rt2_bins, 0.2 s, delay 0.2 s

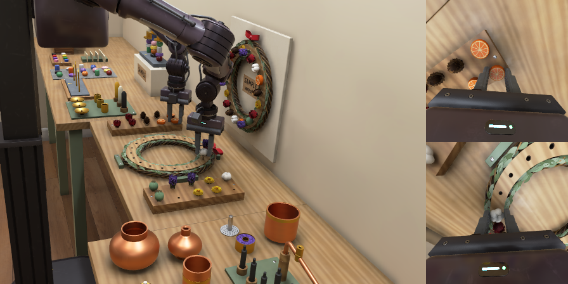R 429 -81 55, 0 1 -100, -80 60 0, 29. L 436 249 40, 0 0 -100, 81 -58 0, 31. Base. Camera -73 -1307 664, 37 84 -40, 93 -37 7

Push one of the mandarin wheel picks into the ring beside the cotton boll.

0 129 128 124 128 128 119 255 128 128 128 128 128 128 254 128 128 128
